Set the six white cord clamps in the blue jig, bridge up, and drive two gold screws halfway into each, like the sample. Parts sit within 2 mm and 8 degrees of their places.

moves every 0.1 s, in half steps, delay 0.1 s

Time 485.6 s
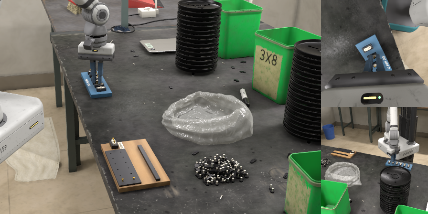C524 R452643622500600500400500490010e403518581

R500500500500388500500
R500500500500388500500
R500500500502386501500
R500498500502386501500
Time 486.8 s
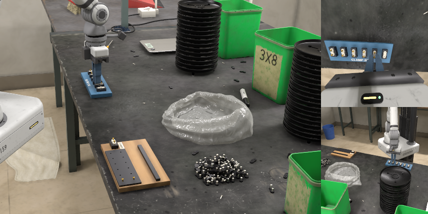C524 R452643622500600500545500411004e403518581

hold
hold
R500500500500500500496
R500500500500500500497
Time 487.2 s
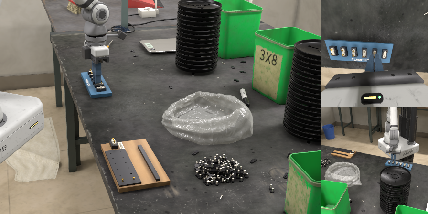C524 R452643622500600500545500411004e403517581

hold
R500500500500500500509
hold
R500500500500500500509
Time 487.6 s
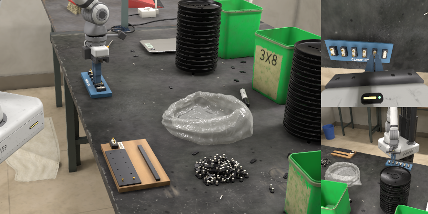C524 R452643622500600500545500411004e403518581

R500500500500500500509
R500500500500500500509
R500500500500500500509
hold
R500500500500500500509
hold
R498500499
R497500498
hold
R498500499500500500509
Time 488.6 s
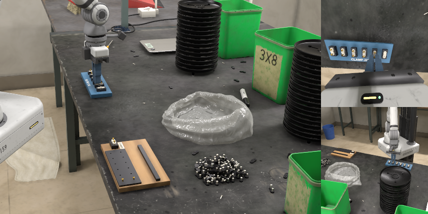C524 R452643621500600500545500411004e403517581

hold
R503500500
R502500501
hold
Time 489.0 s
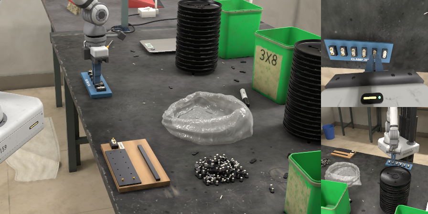C524 R452643621500600500545500411004e403518581

R500498503
R499498502
R497500500
hold
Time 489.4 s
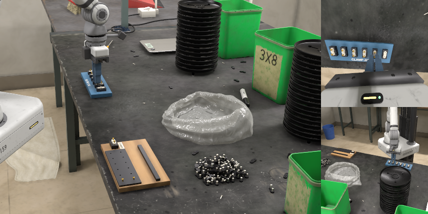C524 R452643622500600500545500411004e403517581

hold
hold
R501500498
hold
hold
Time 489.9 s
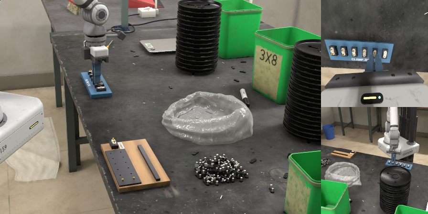C524 R452643621500600500545500411004e403517581

hold
R500498500500500500505
hold
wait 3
R499502502500546500490
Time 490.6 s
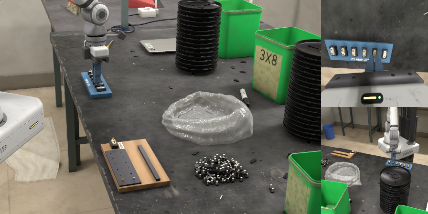C524 R452643621500600500545500411004e403517581

R499504502500592500500
R500504500500612500500
R500502500498614499500
R500502500498614499500
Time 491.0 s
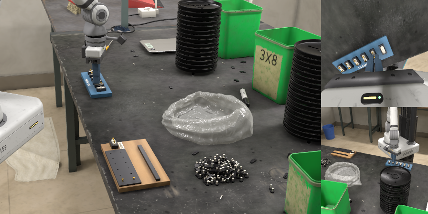C524 R452643622500600500473500404004e403518581

R500502500500614500500
R500502500500614500500
R500502500500614500500
R500504500500614500500
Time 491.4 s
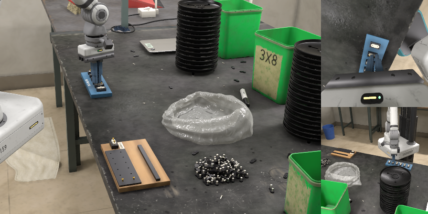C524 R452643622501600500411501455004e403518581

R500502500500614500500
R502502501499614502500
R502502501499614502500
R501502498500614500500
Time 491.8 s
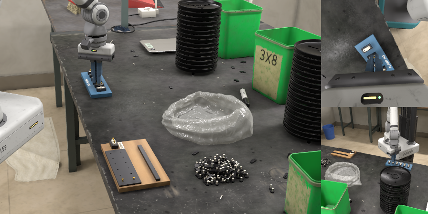C524 R452643622500600500407500536004e403518581

R501504498500614500500
R500504500500614500500
R500502500498614499500
R500502500498614499500
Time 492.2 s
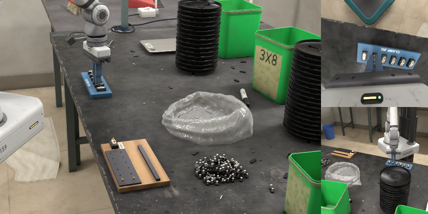C524 R452643622500600500464500593004e403518581

R500502500500614500500
R501502498500614500500
R501502498501614498500
R500502500501614498500
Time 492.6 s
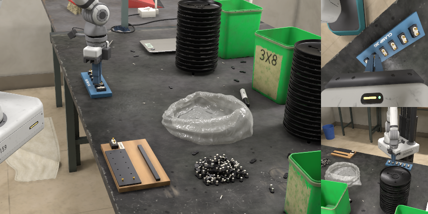C524 R452643622500600500545500589004e403518581

R498502499500614500500
R500504497499614502500
R500504497498614499500
R498504499498614499500
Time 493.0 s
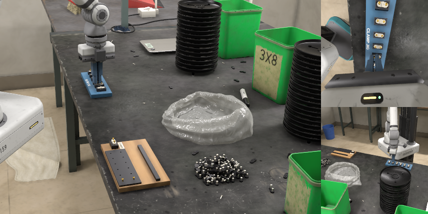C524 R452643622500600500596500527004e403518581

R498504499500614500500
R498504499500614500500
R498504499499608502500
R498504499499568502500
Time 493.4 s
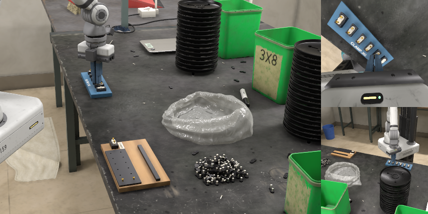C524 R452643622500600500586500448004e403517581

R498504499499526502500
hold
hold
R500500500
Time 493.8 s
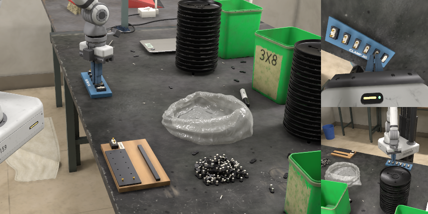C524 R452643622500600500579500438004e403518581

R500498500
hold
R500498500501500498510
R500498500501500498506
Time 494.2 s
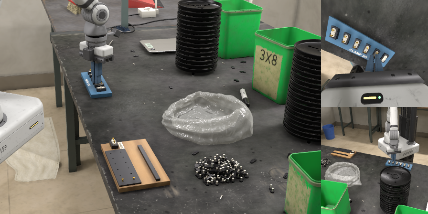C524 R452643622500600500579500439006e403517581

hold
hold
hold
hold
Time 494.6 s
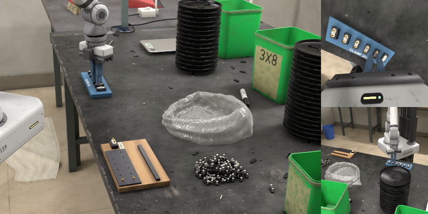C524 R452643622500600500579500439009e402517580

R500500500500492500500
R500500500500456500500
R500500500500416500500
R500500500500394500500
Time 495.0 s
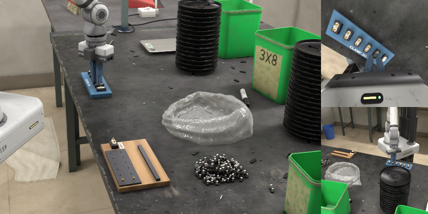C524 R452643622500600500594500466009e403517581

R500498500499390502500
R500498500499390502500
R502500501500390500500
R502500501502390501500
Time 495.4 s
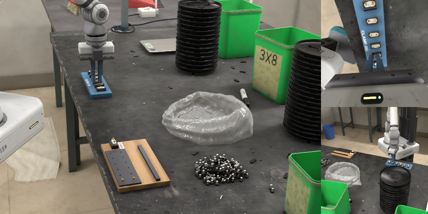C524 R452643622500600500590500544009e403517581

R500500500502392501500
R500500500500392500500
R500500500500390500500
R500500500500390500500
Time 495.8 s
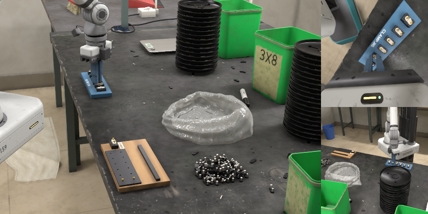C524 R452643622500600500531500595009e403517581

R500500500500398500500
R500500500500434500500
hold
hold
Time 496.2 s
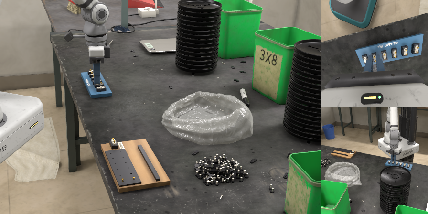C524 R452643622501600500482500598009e403517581

hold
R500498500500456500500
R500500500500412500500
R500500500500392500500
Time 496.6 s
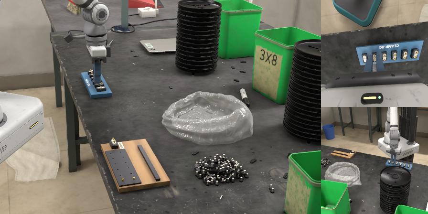C524 R452643622501600500453500588009e403517581

R500500500499390502500
R498500499499390502500
R500502500502396501500
R500500500502424501500
